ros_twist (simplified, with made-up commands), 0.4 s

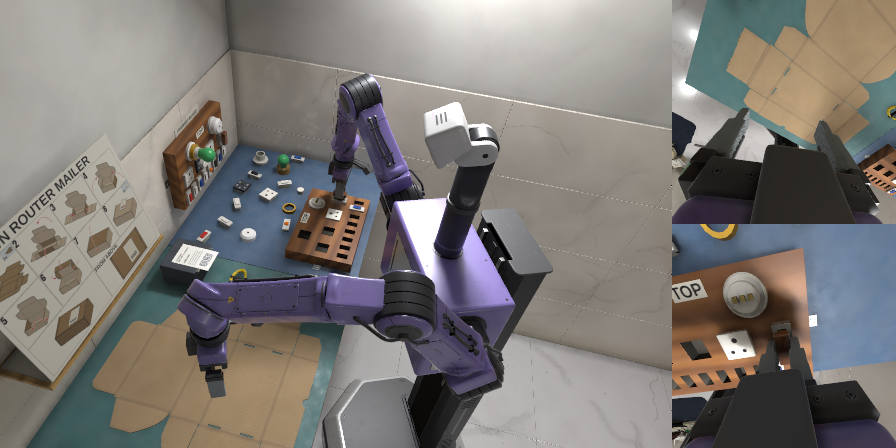R 152 -589 83, 0 0 -100, -40 -92 0, 19. L 554 140 273, 0 0 -100, 0 -100 0, 94. Base. Camera 473 655 1162, -18 -70 -69, -98 18 7

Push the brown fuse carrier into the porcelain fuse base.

right_twist: {linear: {x: 0.001, y: -0.001, z: -0.008}, angular: {x: 0.00, y: 0.00, z: 0.00}}
right_gripper: {position: 0.000}
left_twist: {linear: {x: 0.000, y: 0.000, z: 0.000}, angular: {x: 0.00, y: 0.00, z: 0.00}}
left_gripper: {position: 0.094}
cmd_vel: {linear: {x: 0.000, y: 0.000}, angular: {z: 0.000}}
